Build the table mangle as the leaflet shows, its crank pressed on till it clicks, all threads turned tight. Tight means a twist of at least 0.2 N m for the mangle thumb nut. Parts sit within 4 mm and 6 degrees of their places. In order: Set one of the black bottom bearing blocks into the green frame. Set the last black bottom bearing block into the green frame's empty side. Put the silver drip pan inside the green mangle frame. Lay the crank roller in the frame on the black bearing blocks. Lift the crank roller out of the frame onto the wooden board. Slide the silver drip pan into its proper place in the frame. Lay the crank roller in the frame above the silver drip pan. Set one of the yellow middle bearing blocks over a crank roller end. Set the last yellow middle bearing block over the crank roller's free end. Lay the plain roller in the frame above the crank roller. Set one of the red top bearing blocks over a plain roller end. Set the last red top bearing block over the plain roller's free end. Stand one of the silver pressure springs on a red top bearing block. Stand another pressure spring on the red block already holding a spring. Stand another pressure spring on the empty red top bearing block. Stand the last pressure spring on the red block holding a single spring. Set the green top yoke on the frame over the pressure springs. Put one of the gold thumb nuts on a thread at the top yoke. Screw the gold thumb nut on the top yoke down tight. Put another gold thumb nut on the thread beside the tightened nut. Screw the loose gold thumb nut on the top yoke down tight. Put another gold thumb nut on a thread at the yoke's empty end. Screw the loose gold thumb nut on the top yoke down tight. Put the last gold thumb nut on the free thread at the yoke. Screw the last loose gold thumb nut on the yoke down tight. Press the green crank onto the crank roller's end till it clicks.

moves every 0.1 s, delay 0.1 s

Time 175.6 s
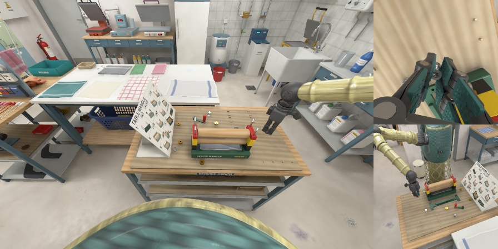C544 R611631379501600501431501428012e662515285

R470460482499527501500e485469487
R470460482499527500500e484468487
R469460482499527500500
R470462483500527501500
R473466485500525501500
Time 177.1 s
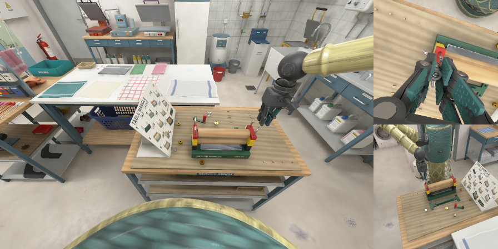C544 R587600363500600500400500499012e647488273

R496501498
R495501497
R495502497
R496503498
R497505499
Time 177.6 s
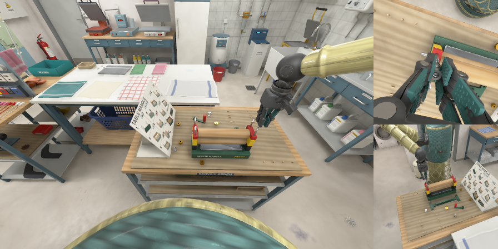C544 R585601362500600500400500499012e647487274

R498506499
R499505500
R500505500
R500505500
R499505500
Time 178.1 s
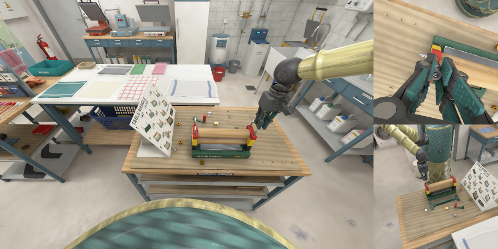C544 R585604362500600500400500499012e646488275

R499505500
R500505500
R500506500
R500506499e502504503
R499506499
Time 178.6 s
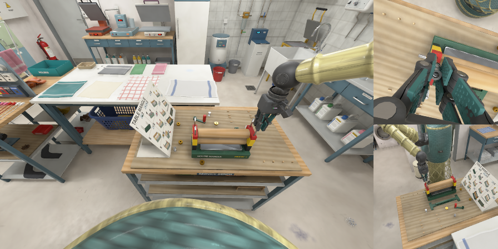C544 R585607362500600500400500499012e646488277

R500505500
R500505500
R499505500
hold
hold
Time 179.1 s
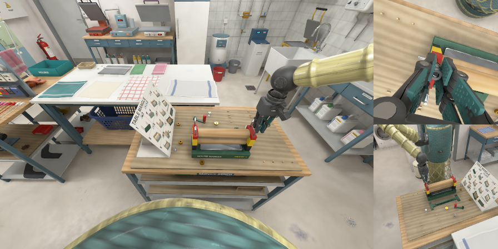C544 R585610362500600500400500499012e646489278

hold
R500506500
R500513500
R500515500
R499512500e501505506
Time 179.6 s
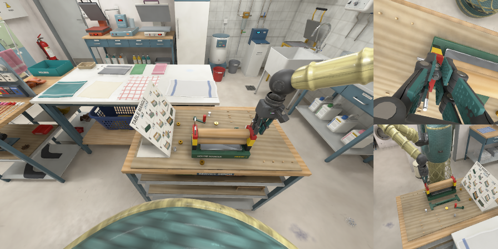C544 R585614362500600500400500499012e646490280

R499510500
R499508500
R500505500
hold
hold
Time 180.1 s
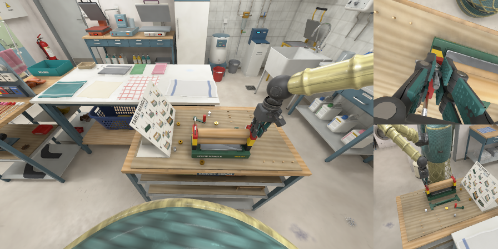C544 R585618362500600500400500499012e646491283

R499500500500500500538
hold
hold
R500499500
hold
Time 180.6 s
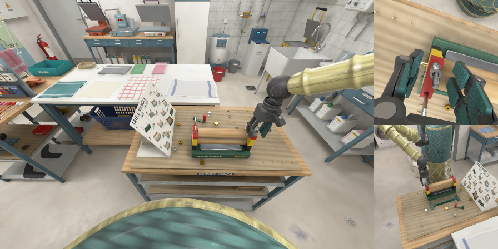C544 R585618362500600500400500499050e645491283

hold
hold
R499489500
R500477502
R503466511e502495488
R507464523e502498495
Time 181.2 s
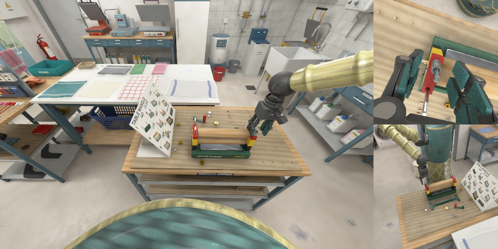C544 R585613362500600500400500499050e645490280

R513473537e498502508
R516485547e494506520
R517499550e493512529
R516510549e493515534
R515525544e494519536
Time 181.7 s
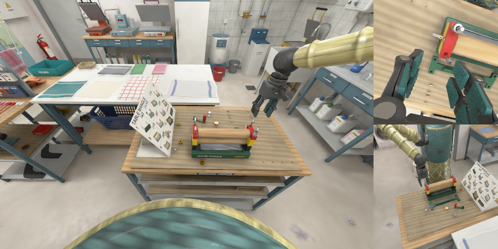C544 R591602382500600500400500499050e644492286

R514536538e494522536
R512543534e494525534
R511544532e494527533
R509545528e495527531
R508546523e496527528
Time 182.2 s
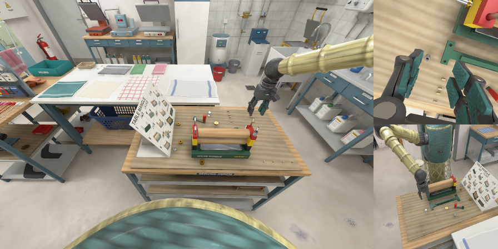C544 R598620403500600499400500499050e640505305

R506546516501501499500e496526525
R503544511e496524521
R501536505
R501526502
R500513500
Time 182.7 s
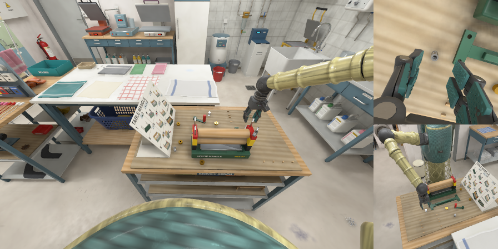C544 R600643411500600499400500500050e638518317

hold
R499500499
hold
hold
R500508499500500500492
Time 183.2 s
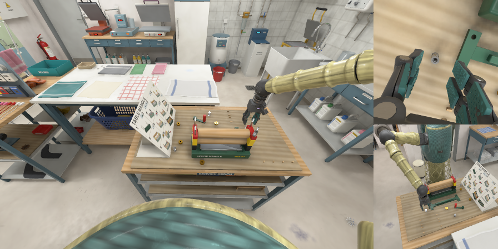C544 R601646411500600500400500500050e637519319

R500517499
R501524499e501513507
R501526499500499500500e501515508
R500523499e500512507
R499516499e499509506
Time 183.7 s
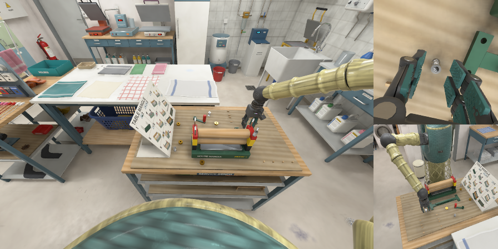C544 R601657410500600500400500499042e637524322

R499507500
hold
R500500500
hold
R500500500500500500467
hold
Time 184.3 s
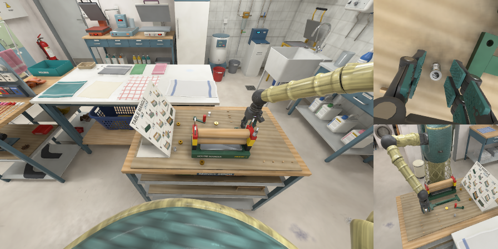C544 R601660410500600500400500499042e637527323

hold
hold
hold
hold
hold
hold
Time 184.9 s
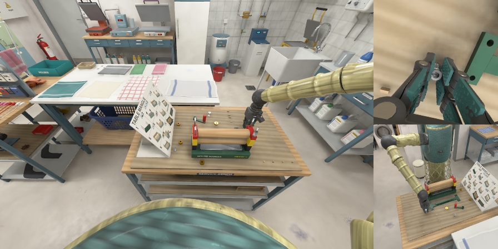C544 R601660410500600500400500499012e637527323

hold
R499499500500500500497
R499499500500500500497
R499499500500500500497
R500500500500500500497
R500500500500500500497
R500500499500500499497
R499499499500500499497
R499499500500500500497
R499500500500500500497
